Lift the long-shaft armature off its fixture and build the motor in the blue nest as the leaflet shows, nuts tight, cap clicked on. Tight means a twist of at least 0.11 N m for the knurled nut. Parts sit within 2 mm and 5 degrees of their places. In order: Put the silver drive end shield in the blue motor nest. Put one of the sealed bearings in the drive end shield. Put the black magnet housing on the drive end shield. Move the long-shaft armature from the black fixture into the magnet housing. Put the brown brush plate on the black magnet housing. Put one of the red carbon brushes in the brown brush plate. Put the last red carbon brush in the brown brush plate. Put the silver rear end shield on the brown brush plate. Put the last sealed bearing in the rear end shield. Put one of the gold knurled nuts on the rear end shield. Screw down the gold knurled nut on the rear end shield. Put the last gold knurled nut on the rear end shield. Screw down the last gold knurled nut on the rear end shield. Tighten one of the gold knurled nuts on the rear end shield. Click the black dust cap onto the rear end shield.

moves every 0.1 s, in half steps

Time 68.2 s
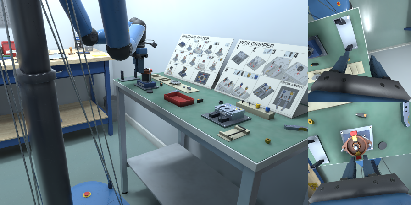C521 R481573558500600500555500417024e467532481 L471573617500600500487500599062e416528561

R504458501500502500540
R521446507504512499540
R542446514507522498540
R564476522502536501540
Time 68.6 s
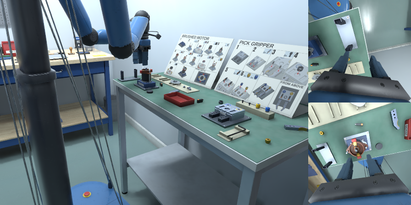C521 R488563560501600504544503410049e469531484 L471572617500600500487500599062e416528561

R581510528495546503528
R591526531493550502500
R591530531497550501500
R589532530500548500500
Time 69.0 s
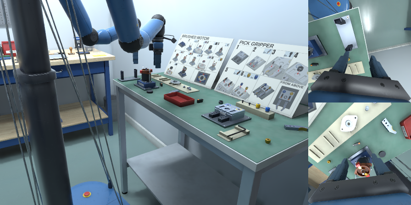C521 R505568566500600500512500401070e477526493 L471573617500600500487500599062e416528561

R588530528501548498500
R588530528501550498500
R583532528501548498500
R570542524501540498500
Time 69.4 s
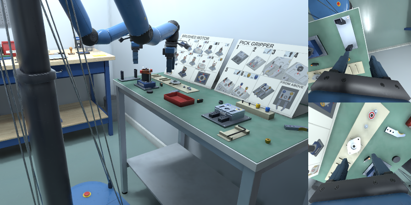C521 R526576573500600499471499404070e487519502 L471572617500600500487500599062e416528561

R551552517501530498500
R528550510503516499500
R509540503
R500522500
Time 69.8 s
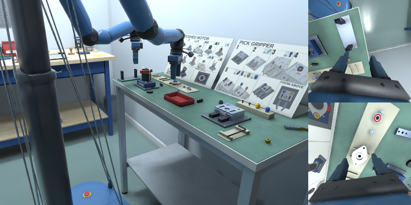C521 R532586575500600500461500408070e492514507 L471573617500600500487500599062e416528561

hold
hold
hold
R499514502
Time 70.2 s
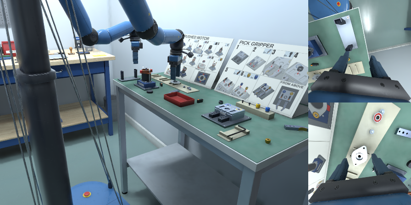C521 R532587575500600500461501408070e492514507 L471573617500600500487500599062e416528561

R499528502
R498530499
R498524499
R498514499
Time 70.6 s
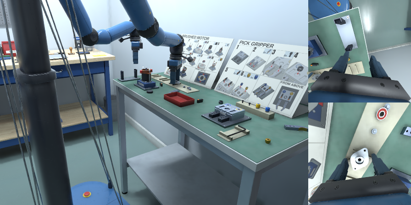C521 R532593575500600500461500408070e493512508 L471573617500600500487500599062e416528561

hold
hold
R500500500500500500475
hold
hold
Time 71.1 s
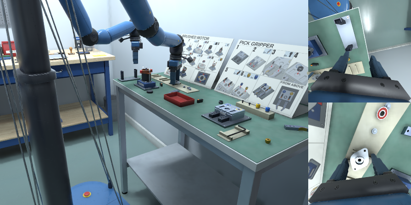C521 R532593575500600500461500408060e493512509 L471573617500600500487500599062e416528561

hold
hold
hold
R498496499
R496480499
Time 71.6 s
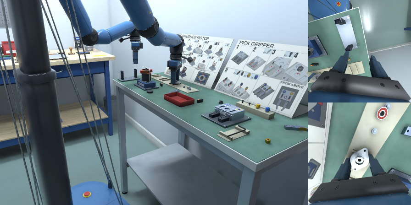C521 R532593575500600500461500408053e493512508 L471573617500600500487500599062e416528561

R489462496
R467448491
R444440485
R429442478498502499490
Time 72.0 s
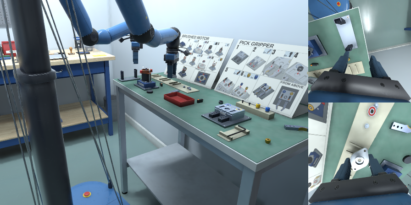C521 R525582574501600501461501408053e487519502 L471573617500600500487500599062e416528561

R423446478
R423446478
R423446478
R422446480
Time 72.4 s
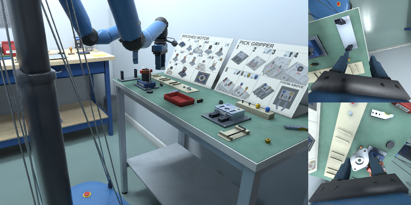C521 R508570569501600501461501408053e478525495 L471573617500600500487500599062e416528561

R424450481
R429468480
R437488481500500500500
R460512488
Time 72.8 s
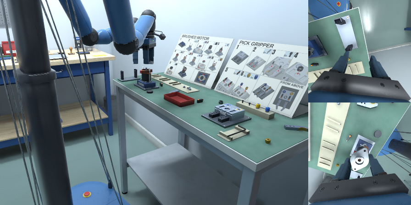C521 R492562564501600501461501408053e472528490 L471573617500600500487500599062e416528561

R484528497497500501500
R497522501
hold
hold
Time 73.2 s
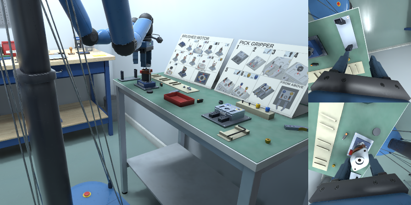C521 R490566564501600499461500408053e471529489 L471573617500600500487500599062e416528561

hold
hold
hold
R501498498
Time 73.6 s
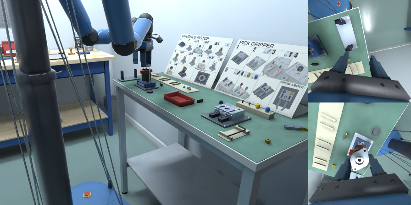C521 R490566564501600499461500408053e471529489 L471573617500600500487500599062e416528561

R501498498
hold
hold
R497504501500496500500
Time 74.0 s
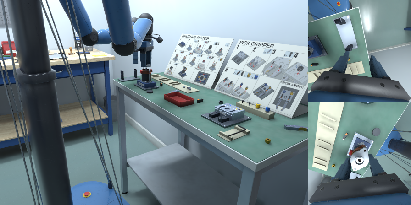C521 R490566564501600499461500408053e471529489 L471573617500600500487500599062e416528561

R499506502500494500500
R499506502
R500506500
R500506500
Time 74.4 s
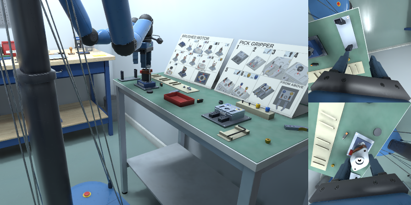C521 R490568564501600499463500407053e471529489 L471573617500600500487500599062e416528561

R500506500
R500504500
R498504499
hold
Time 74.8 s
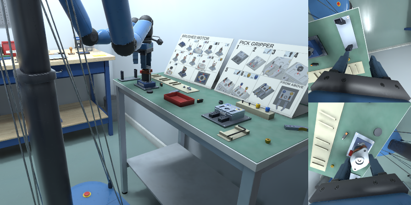C521 R490569564501600499463500407053e471529489 L471573617500600500487500599062e416528561

R500500500
hold
hold
R501506498
R501514498
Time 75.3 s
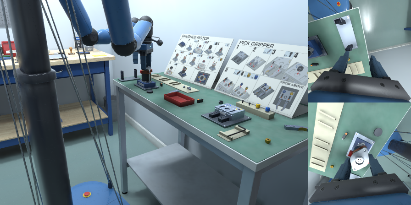C521 R490570564501600499463500407053e471529489 L471573617500600500487500599062e416528561

R500512500
R498506499499500502515
R498502499500500500511
hold
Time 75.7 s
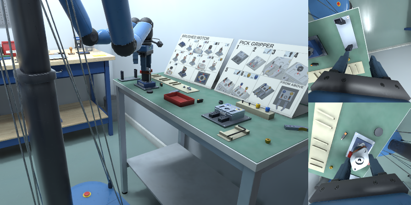C521 R490572564501600499463500407053e471529488 L471573617500600500487500599062e416528561

R500500500
hold
hold
R500496500
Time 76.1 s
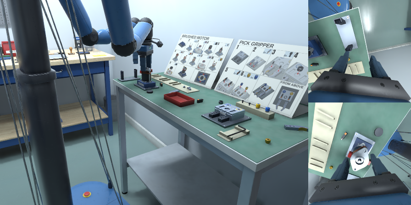C521 R490572564501600499463500407064e471529488 L471573617500600500487500599062e416528561

R500478500
R500460500502500501470
R503450499504500499500
R510452495507502498500
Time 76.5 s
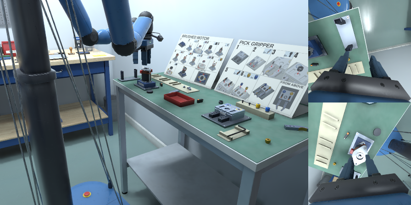C521 R491563564501600502463502407034e471529489 L471573617500600500487500599062e416528561

R530480491500514500500
R555512487493526502500
R573528483495534503500
R585532480499538502500
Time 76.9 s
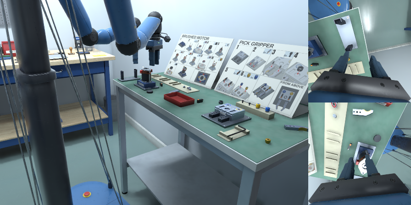C521 R504565561500600500444500417034e475528489 L471573617500600500487500599062e416528561

R588534477500538500500
R588536477501540498500
R586536478501540498500
R586534478501538498500
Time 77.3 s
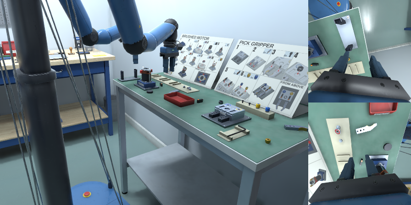C521 R523574556500600500422500438034e481527488 L471572617500600500487500599062e416528561

R587534479501540498500
R587534479500540500500
R587534481500538500500
R580534481501536498500
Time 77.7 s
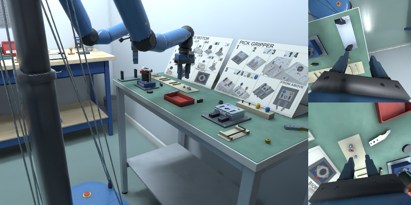C521 R543582551499600500407499464034e490524490 L471573617500600500487500599062e416528561

R553532486501524498500
R525528494501512498500
R508516496
hold
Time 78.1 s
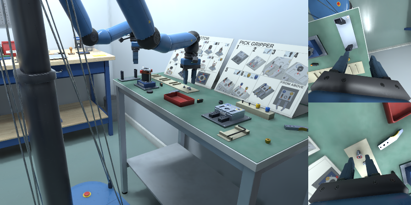C521 R548587550500600500404500472034e495522491 L471573617500600500487500599062e416528561

hold
hold
R502514501500498500500
R502528501500496500500
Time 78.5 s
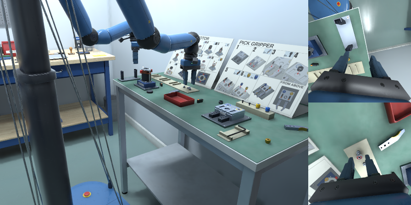C521 R549589550500600500404500471034e495522491 L471573617500600500487500599062e416528561

R500530500
R499524502500498500500
R500512500
R498502499
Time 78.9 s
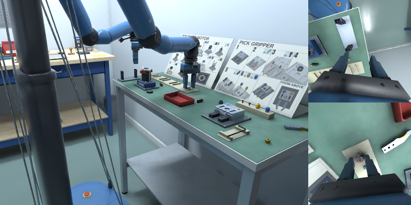C521 R549593550500600500405500470034e496521492 L471573617500600500487500599062e416528561

hold
R498500499500500500482
hold
hold
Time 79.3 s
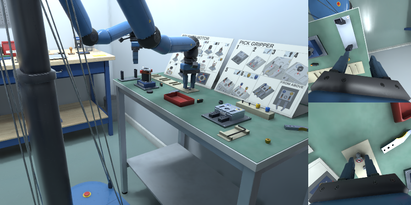C521 R548593550500600500405500470024e495521492 L471573617500600500487500599062e416528561

hold
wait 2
R500500500500500500493
R499500504500500500504
R497498508
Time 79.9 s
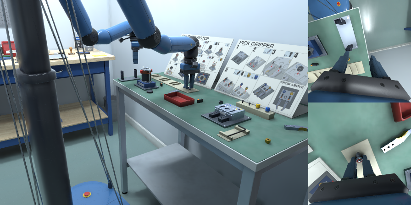C521 R548593550500600500405500470021e495521492 L471573617500600500487500599062e416528561

R497500509
R499502510500500500514
R500500506500500500513
R499498502
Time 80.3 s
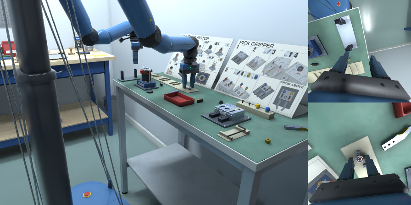C521 R548593552500600500405500470035e496520493 L471573617500600500487500599062e416528561

hold
R500496500
R500480500
R500464500500502500504
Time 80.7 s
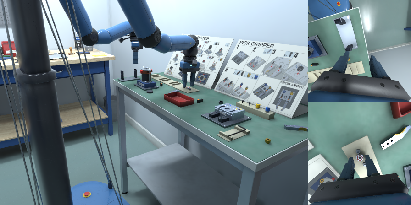C521 R548591552500600500405500470034e496520493 L471573617500600500487500599062e416528561

R499472496500510500500
R500488494500518500500
R501498496500514500500
hold
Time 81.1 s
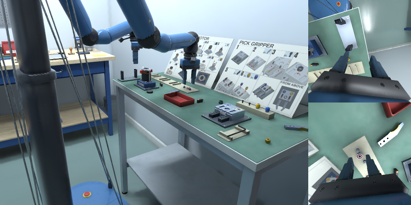C521 R548588551500600500402500479038e495521492 L471573617500600500487500599062e416528561

R500500500
hold
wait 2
R498514499
R498528499
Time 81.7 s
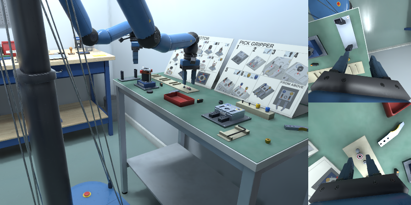C521 R548589551500600500402500479038e495521492 L471573617500600500487500599062e416528561

R500530500
R500524500500500500474
R499512497
R500502500
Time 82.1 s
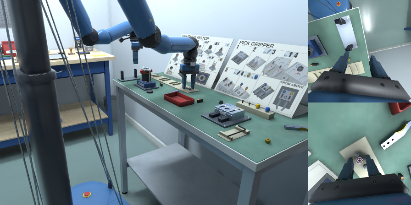C521 R548594551500600500402500479038e496521493 L471573617500600500487500599062e416528561

hold
hold
hold
hold
